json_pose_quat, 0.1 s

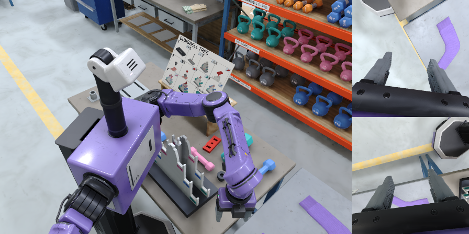R 406 -392 402, 1 0 -100, -84 54 0, 66. L 472 -101 403, 0 1 -100, 93 37 1, 70. Base. Camera 462 -513 1181, -27 67 -70, 93 37 -1
{"right": {"position": [0.406, -0.392, 0.402], "rotation": [0.002, -0.481, 0.877, -0.001], "gripper": 0.066}, "left": {"position": [0.472, -0.101, 0.403], "rotation": [0.000, 0.560, 0.829, 0.004], "gripper": 0.070}, "base": [0.000, 0.000, 0.000]}

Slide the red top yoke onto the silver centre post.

{"right": {"position": [0.410, -0.390, 0.402], "rotation": [0.000, -0.481, 0.877, -0.002]}, "left": {"position": [0.476, -0.099, 0.401], "rotation": [-0.001, 0.559, 0.829, 0.002]}, "base": [0.000, 0.000, 0.074]}
